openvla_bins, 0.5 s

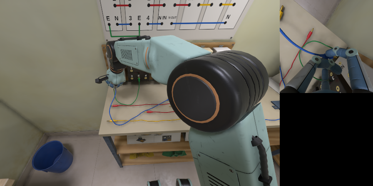R -141 -32 628, -25 51 83, -14 -86 49, 18, tips 0 29 103, 10 1 132, -12 2 131. Base. Camera 535, 0 -70 -72

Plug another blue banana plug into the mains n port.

144 115 184 126 144 149 5 128 128 128 128 128 128 128 128 128 128 128 128
